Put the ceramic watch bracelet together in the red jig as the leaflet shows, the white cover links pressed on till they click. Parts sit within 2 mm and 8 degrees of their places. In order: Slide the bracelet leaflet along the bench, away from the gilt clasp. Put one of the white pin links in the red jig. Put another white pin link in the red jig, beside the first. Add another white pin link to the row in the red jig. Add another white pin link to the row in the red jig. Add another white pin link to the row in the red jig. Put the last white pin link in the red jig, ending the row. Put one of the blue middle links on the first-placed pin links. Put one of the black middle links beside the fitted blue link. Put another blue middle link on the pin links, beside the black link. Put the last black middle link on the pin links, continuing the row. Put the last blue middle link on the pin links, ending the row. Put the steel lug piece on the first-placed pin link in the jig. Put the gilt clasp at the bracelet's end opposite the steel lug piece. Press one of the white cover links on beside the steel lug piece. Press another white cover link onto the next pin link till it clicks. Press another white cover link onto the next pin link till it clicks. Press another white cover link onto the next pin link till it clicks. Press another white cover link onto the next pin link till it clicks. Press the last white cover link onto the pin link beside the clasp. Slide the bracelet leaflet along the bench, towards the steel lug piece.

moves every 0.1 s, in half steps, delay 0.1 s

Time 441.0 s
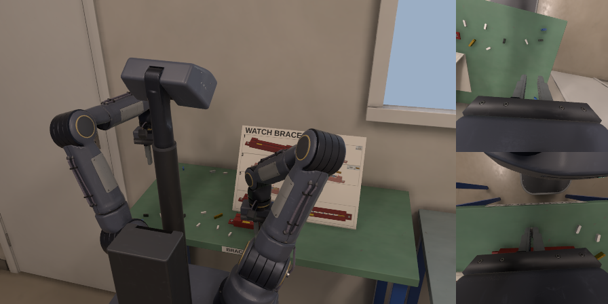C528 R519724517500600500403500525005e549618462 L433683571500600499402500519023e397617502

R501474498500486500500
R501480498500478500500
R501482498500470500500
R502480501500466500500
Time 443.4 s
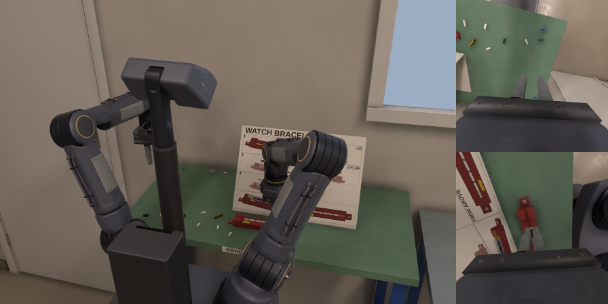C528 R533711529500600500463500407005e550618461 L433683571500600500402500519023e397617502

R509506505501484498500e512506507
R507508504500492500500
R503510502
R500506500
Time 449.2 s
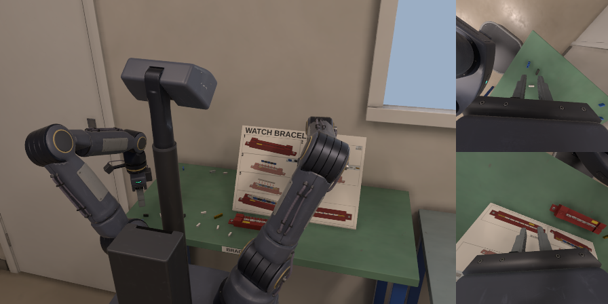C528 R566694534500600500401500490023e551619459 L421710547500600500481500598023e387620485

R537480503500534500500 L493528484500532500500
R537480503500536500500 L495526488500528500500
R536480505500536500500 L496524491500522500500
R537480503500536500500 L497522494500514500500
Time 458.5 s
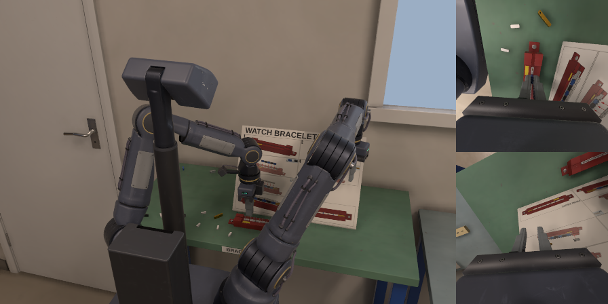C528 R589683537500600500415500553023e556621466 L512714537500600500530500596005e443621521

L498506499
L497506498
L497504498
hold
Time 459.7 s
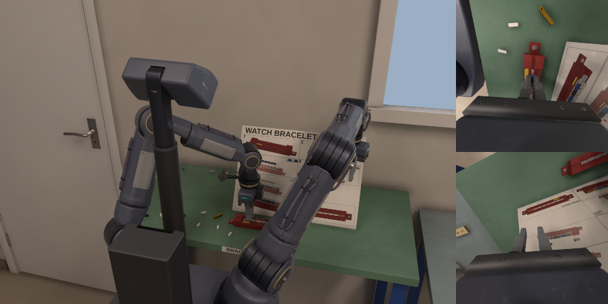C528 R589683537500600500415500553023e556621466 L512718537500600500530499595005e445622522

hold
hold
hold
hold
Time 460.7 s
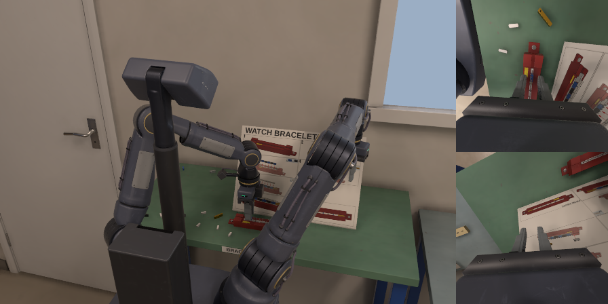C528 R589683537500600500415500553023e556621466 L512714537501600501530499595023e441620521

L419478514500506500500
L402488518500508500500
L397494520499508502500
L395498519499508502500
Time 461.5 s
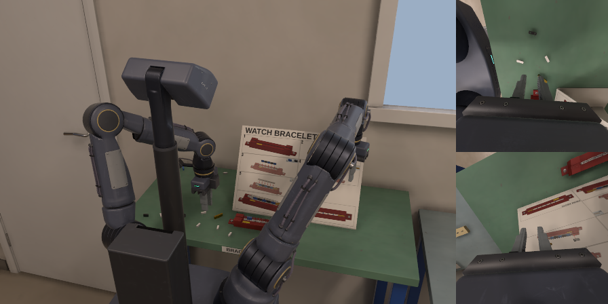C528 R589683537500600500415500553023e556621466 L472710544501600500539499592023e407616511

L398500518502508501500
L395498519500508500500
L395498519499508502500
R498498499 L398502518501506503500
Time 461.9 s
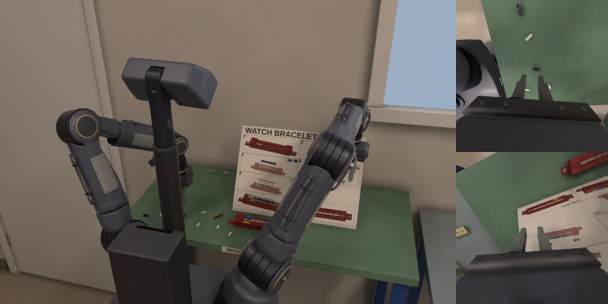C528 R588683537500600500415500553023e556621466 L450710548501600500545500589023e396617500

L401506517501506503500
L408512517500506500500
L423520514500506500500
L441526510501506503500
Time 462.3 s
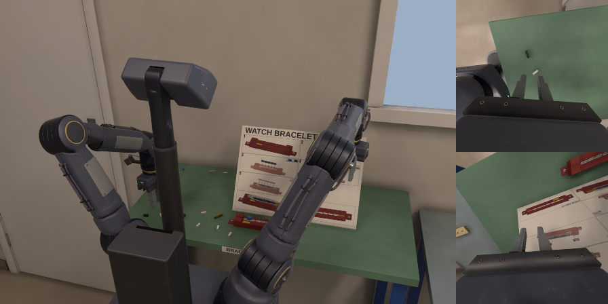C528 R588683537500600500415500553023e556621466 L429712552501600500549500587023e392618493

L465530505
L483528502
L494520499500500500500
L498510499
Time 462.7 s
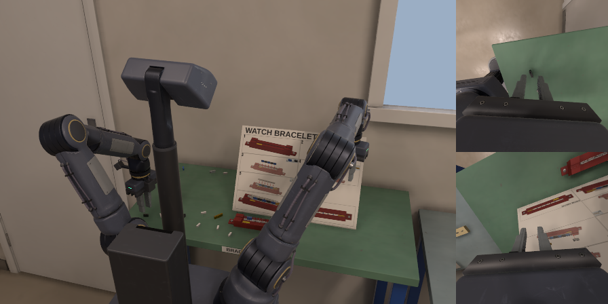C528 R588683537500600500415500553023e556621466 L423719554500600500551500586023e393617495

L501504498
hold
hold
hold
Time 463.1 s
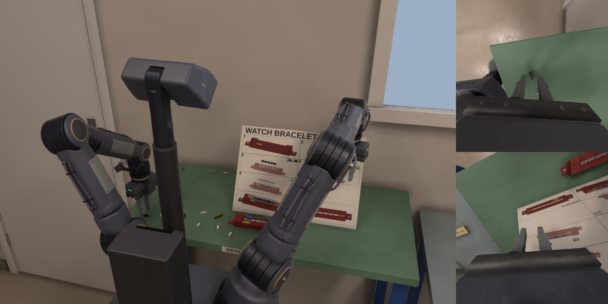C528 R588683537500600500415500553023e556621466 L423720554500600500551500586023e393617496

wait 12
L501502498500508500500
L501504498500514500500
L499508497500516500500
L499512497500516500500
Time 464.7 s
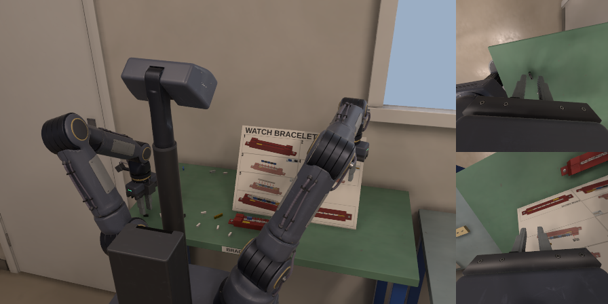C528 R588683537500600500415500553023e556621466 L423720554500600500556500583023e394617497

L499514497500512500500
L498514499501506498500
L498510499
L498506499
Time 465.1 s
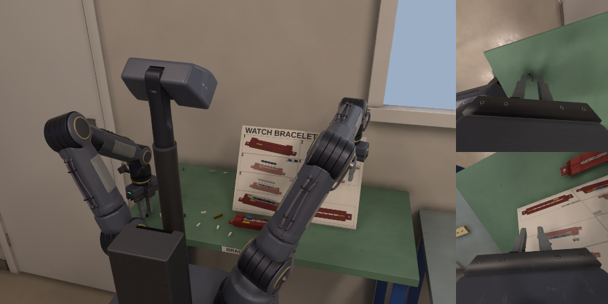C528 R588683537500600500415500553023e556621466 L423723554500600500562500578023e394617498

hold
L499500497
L499500497500500500477
hold
hold
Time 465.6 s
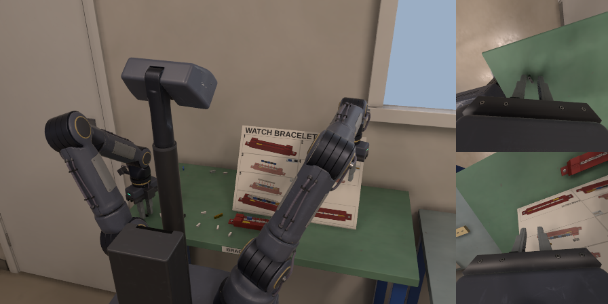C528 R588683537500600500415500553023e556621466 L423724553500600500562500578023e395617499

hold
hold
hold
hold
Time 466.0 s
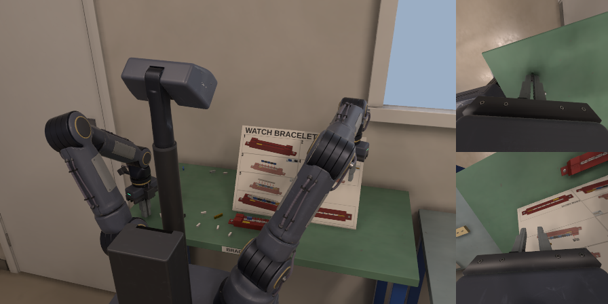C528 R588683537500600500415500553023e556621466 L423724553500600500562500578005e395617499

hold
L501482498
L504464498
L519450495502496501500
L540446491500492500500
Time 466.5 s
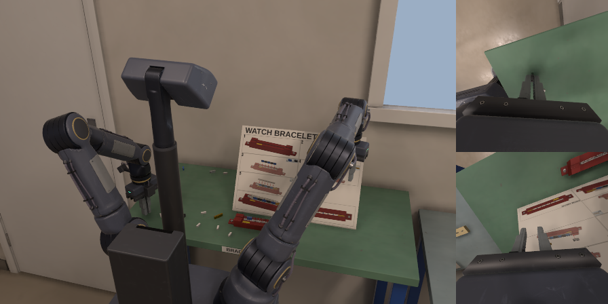C528 R588683537500600500415500553023e556621466 L424719553500600500562500578005e393617495

L569454484500490500500
L592468481500490500500
L603484476500488500500
L605494477498488499500
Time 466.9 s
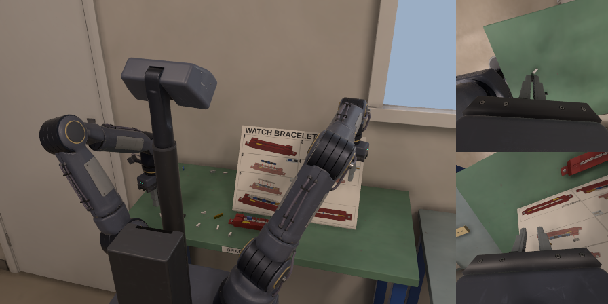C528 R588683537500600500415500553023e556621466 L440711550500600501556500583005e395617499

L605498477499488497500
L608500476499488497500
L606500475501488498500
L605500477500488500500e573498542
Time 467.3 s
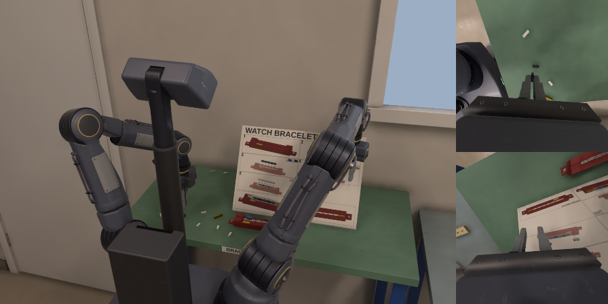C528 R588683537500600500415500553023e556621466 L463710546500600500548500588005e406616510

L607498478500488500500
L607498478501488498500
L603500476499488497500
L602500478499490497500
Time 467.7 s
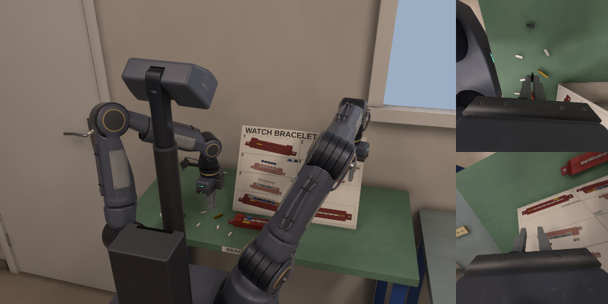C528 R589683537500600500415500553023e556621466 L487710541499600500540500592005e423617517

L599500480501490498500
L594500480501490498500
L579500483501490498500
L566502485501492498500
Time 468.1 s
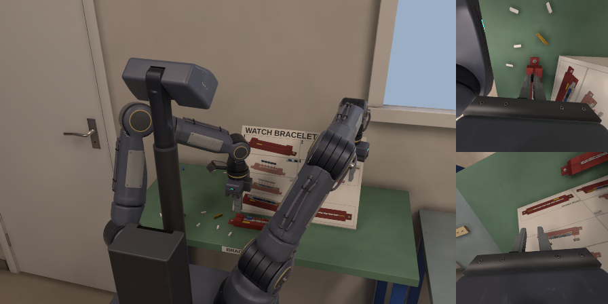C528 R589683537500600500415500553023e556621466 L508711537500600500533500594005e440620520

L545506489
L530510492498498499500
L512510495
L501508498501500498500
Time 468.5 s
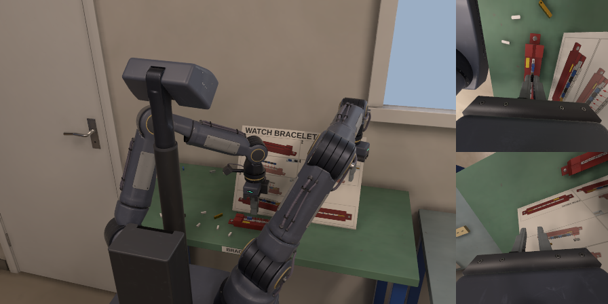C528 R589683537500600500415500553023e556621466 L518712535500600500530500596005e447623521

hold
hold
L498498499
hold
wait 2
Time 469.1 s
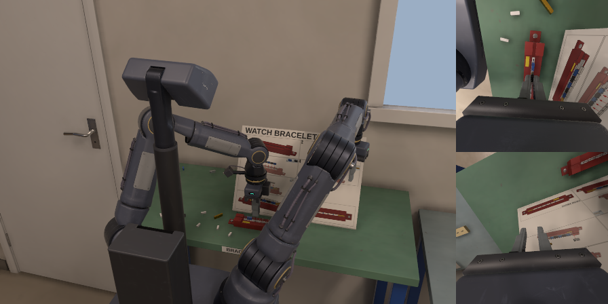C528 R589683537500600500415500553023e556621466 L518713535500600500530499595005e447622521

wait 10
L501502498
L504504498
L501506498
L498506499
L497506498
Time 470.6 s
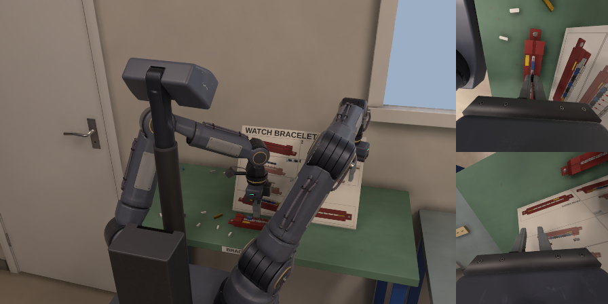C528 R589683537500600500415500553023e556621466 L518714535500600500530499595005e448623521

L498506499
L498504499
hold
hold
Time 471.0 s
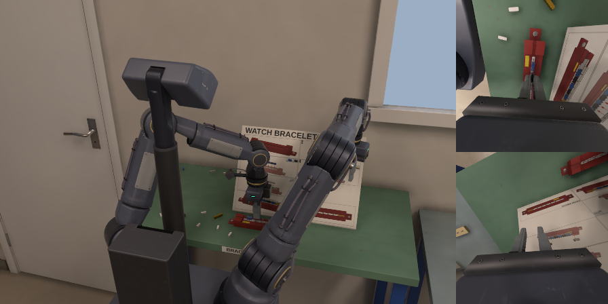C528 R589683537500600500415500553023e556621466 L518716535500600500530499595005e448623521

L498504499
L498510499
L498512499
L497508498
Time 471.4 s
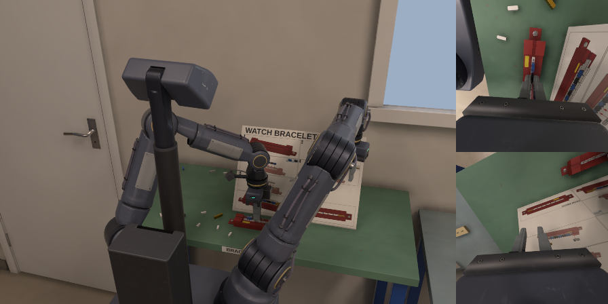C528 R589683537500600500415500553023e556621466 L519717535500600500530499595005e449624522

L497504498
L498502499500500500518
hold
hold
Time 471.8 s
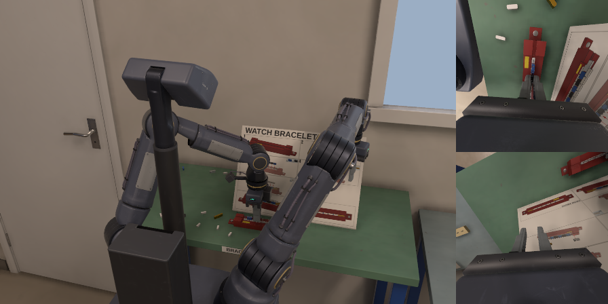C528 R589683537500600500415500553023e556621466 L519718535500600500530500595005e450624522

hold
hold
hold
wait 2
L497484498
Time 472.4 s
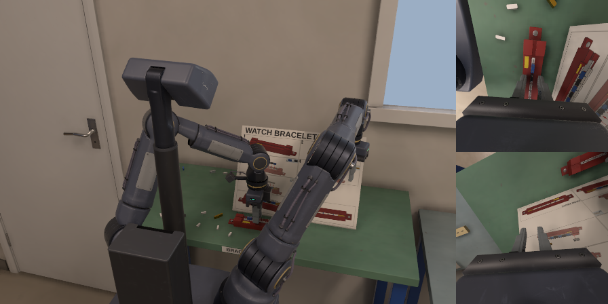C528 R589683537500600500415500553023e556621466 L519718535500600500530500595023e450624522

L493470501
L476464514500502500500
L454468529500506500500
L431478544500510500500
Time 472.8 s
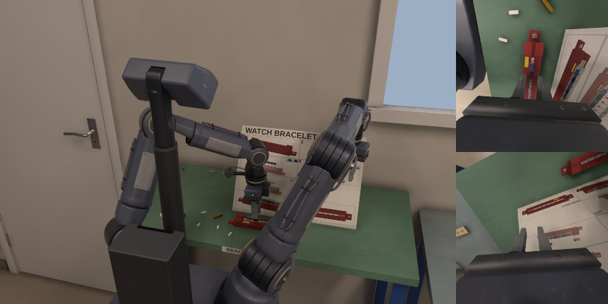C528 R589683537500600500415500553023e556621466 L515713537500600500531500595023e443622522

L420488551500512500500
L414494554500512500500
L413498556500510500500
L413500556500510500500
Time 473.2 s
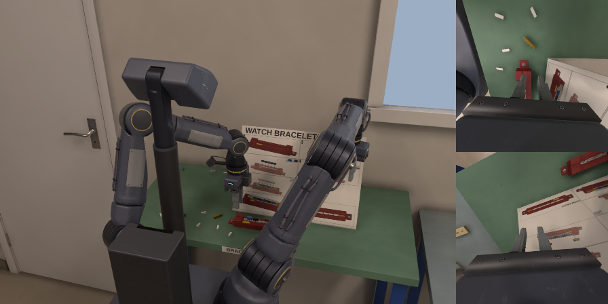C528 R589683537500600500415500553023e556621466 L498710548501600500539500592023e429620523

L413500556500512500500
L414498559501512503500
L414498562501512503500
L420498563500510500500
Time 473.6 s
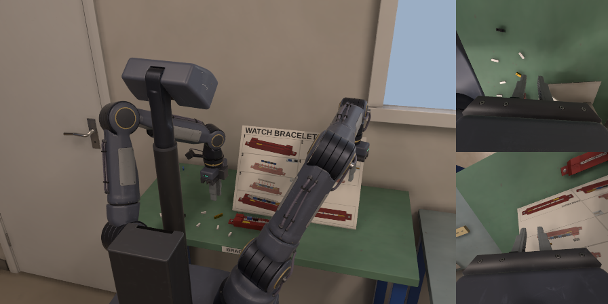C528 R589683537500600500415500553023e556621466 L480710561500600500547500588023e418619523

L422498568500510500500
L426498573500512500500e483504509
L430500575502512501500
L435500578502512501500
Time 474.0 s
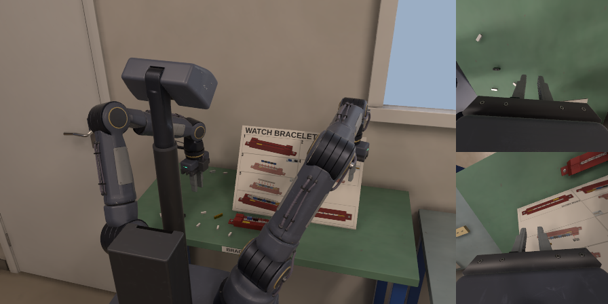C528 R588683537500600500415500553023e556621466 L464710576501600500554500584023e413620525

L438500580500512500500
L442498582500510500500
L444498583502510501500
L443500585502512501500
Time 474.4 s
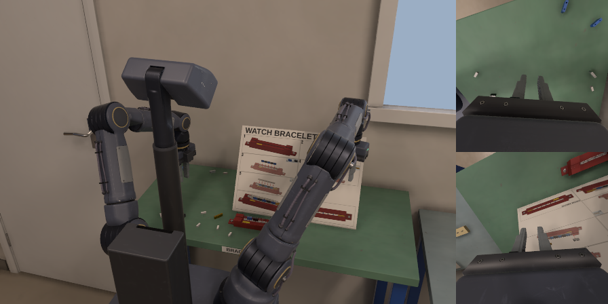C528 R588683537500600500415500553023e556621466 L451710594500600499561500579023e412625533

L444502583502512501500
L447506580502510501500
L449512577500510500500
L458520561500508500500
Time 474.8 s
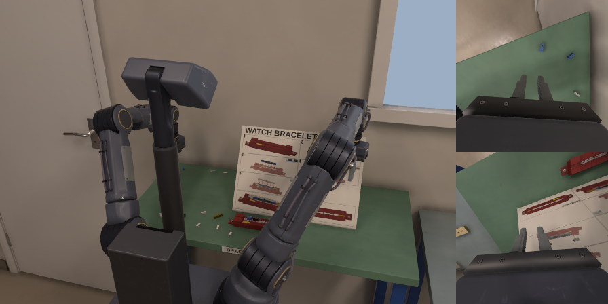C528 R588683537500600500415500553023e556621466 L439711612500600500567500574023e412632543

L467528546503506499500
L481528526503504499500
L491526511502504501500
L499518502
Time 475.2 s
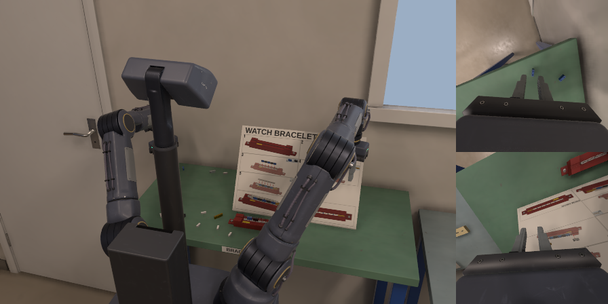C528 R588683537500600500415500553023e556621466 L433717621500600500571500571023e411637549

L498510499
hold
L499500497
hold
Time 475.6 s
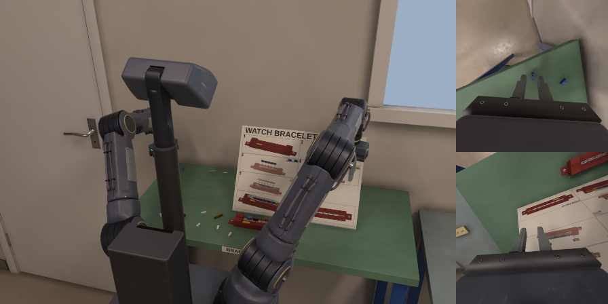C528 R588683537500600500415500553023e556621466 L433720621500600500571500570023e411638549

hold
hold
hold
hold
hold
hold
L501498498
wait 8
L499508497500498500500
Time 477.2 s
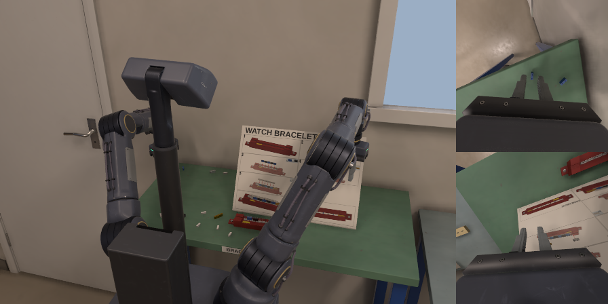C528 R588683537500600500415500553023e556621466 L433719621500600500571500570023e411638549

L500516496500496500500
L500518496
L499516497
L499512497
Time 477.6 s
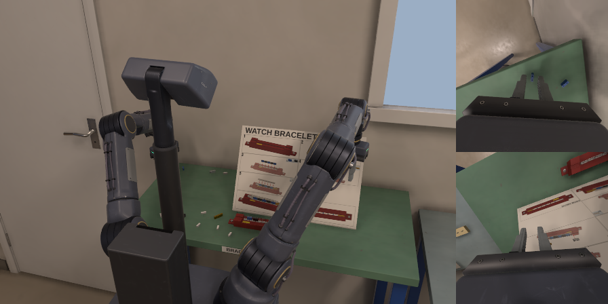C528 R588683537500600500415500553023e556621466 L433723621500600500570500571023e412638550

L501506498
hold
hold
L498498499500500500477
